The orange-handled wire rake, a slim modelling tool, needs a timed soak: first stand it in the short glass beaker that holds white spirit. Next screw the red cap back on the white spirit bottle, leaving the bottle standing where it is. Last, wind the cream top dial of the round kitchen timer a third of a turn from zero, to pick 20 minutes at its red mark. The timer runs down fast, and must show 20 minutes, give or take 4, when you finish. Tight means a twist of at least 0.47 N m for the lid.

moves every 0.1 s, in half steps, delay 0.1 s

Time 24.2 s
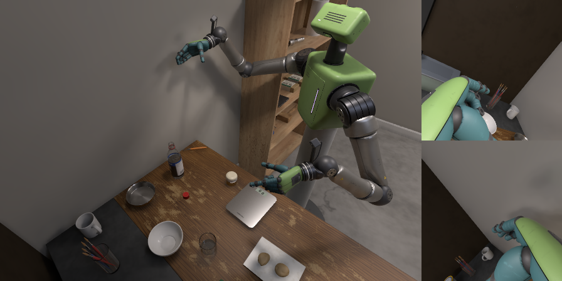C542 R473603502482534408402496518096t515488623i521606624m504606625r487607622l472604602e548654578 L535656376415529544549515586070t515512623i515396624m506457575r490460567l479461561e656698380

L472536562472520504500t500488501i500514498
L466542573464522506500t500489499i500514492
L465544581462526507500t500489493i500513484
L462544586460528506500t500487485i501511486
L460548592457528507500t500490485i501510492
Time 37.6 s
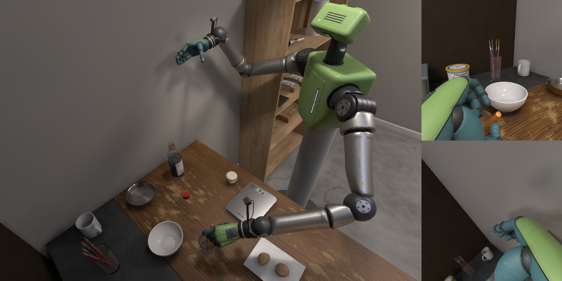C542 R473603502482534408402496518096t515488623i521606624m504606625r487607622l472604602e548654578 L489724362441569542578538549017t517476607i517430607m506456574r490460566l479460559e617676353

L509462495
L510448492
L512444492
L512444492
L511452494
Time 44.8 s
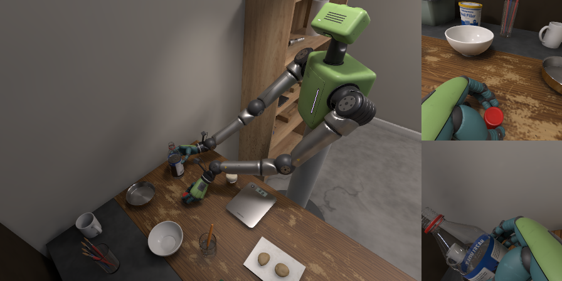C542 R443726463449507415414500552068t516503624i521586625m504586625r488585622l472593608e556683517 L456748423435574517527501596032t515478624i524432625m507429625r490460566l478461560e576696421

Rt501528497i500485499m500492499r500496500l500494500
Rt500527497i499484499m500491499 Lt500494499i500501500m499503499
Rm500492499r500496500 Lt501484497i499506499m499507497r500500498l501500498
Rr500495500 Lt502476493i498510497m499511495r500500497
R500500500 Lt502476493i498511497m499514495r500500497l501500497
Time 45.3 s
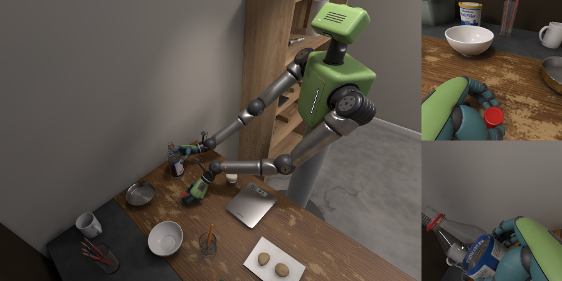C542 R443726462449507414414500552062t516507625i521584625m504585625r487584622l472583609e556683517 L456748423435574518527501596029t516475624i524432625m507430625r490460565l479461559e576696421

Lt501477493i499512497m499515495r500500497
Lr500500497l501500498
Li499511497r500500497l501500498
Lr500500497l500500498
L502502501
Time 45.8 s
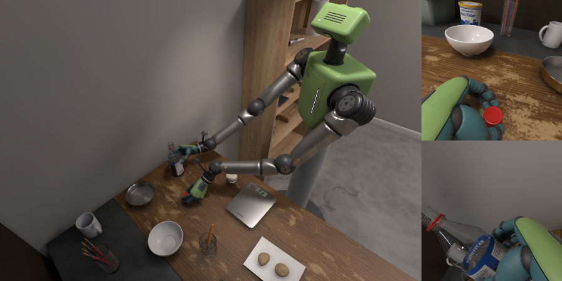C542 R443725462449507414414500551061t516508625i520584625m504584625r487583622l472583609e556683517 L456748423435574518527501596027t516474624i524433625m507431625r490460561l479461555e576696421

L502478501r500499497l500500498
L501446503
L502418510t500484495i499506498m499510497l500499498
L503408521r499499499
L507404538t500482495l500499499e495496496
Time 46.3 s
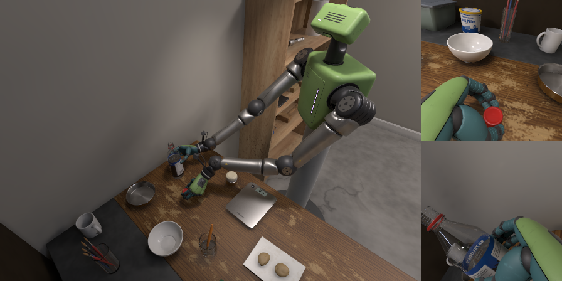C542 R443726462449507414414500551061t516508625i520584625m504584625r487583622l472583609e556683517 L456738424435574518527500596027t516474624i524434625m507431625r491459557l479460552e578698420

L511408553500498500500t500480494i499508498m499512496r499499499l500499499e486490491
L512410560t501477493i499509498m499513496r500498499e478482490
L513412563t501476493i499510498l500499499e476482504
Rt499526497i500487499r501496499 L512412560e477484520
L512410565e471476520
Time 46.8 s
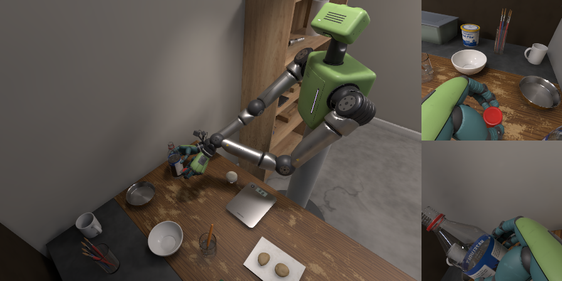C542 R443725462449507414414500551061t516508625i520584625m504584625r487583622l472583609e556683517 L459713437435574517525500597027t516474624i524434625m506431625r490457556l478459551e574695419

L512410565500498500500t500480494i499508498m500512496e465468515
L510414560t500478493i498509497m500513495e462466520
L492428556t500477493i498510497m500514495e455454521
L470448546t500480494i499508498m500512496e448442513
L456472528t500484496i500506499m500510497e453442507
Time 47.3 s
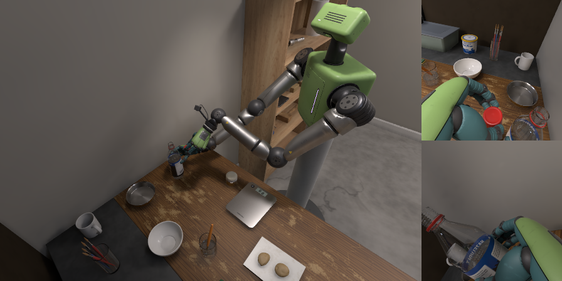C542 R443725463449507414414500552061t515508625i521584625m504584625r488583621l472583609e556683517 L462690454435574516524500597026t515474624i523434625m506431625r490457556l478458550e565686425

L457488517e463450505
L474498508t500483495i499507498m499511496e479472502
L491498500t500484496i499506498m499510497
hold
hold
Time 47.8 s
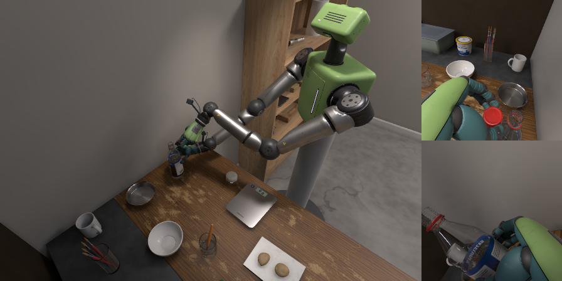C542 R443725463449507415414500552061t515508625i521584625m504584625r488583621l472583609e556683517 L454686458435574516524500597027t515475624i524434625m506431625r490457556l478458550e557676426

L487500500499514497500
L473500501498530495500
L465500499498542495500t500482495i499507498m500511496
L462500502498550495500
L461500504498548495500t501480494i499508498m500512496
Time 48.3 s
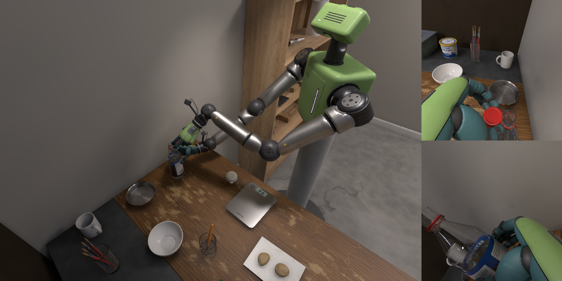C542 R443725462449507414414500551061t515508625i521584625m504584625r488583621l472583609e556683517 L449687459442577527543501590027t515475624i524434625m506431626r490457556l478458550e556675422

L462500502498544495500t501477493i499509497m499513495
L465502504499536497500t501476492
L472502503500526500500
L484502501
L494500499502504501500t501480494i499508498m500512496
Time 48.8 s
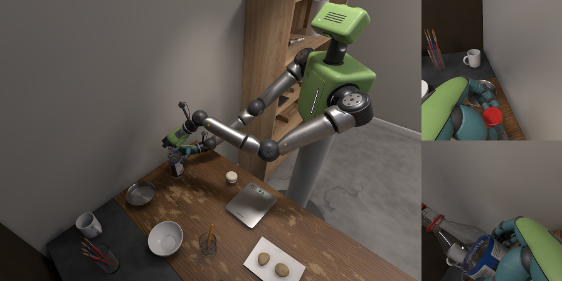C542 R443725463449507415414500552061t515508625i521584625m504584625r488583621l472583609e556683517 L440687461458579544572500569026t515474624i524434625m506431625r490457556l478458550e553669418

Lt500484496i499506499m500510497
hold
L502502501498498499500
L503500503495500496500
L503498508493500492500
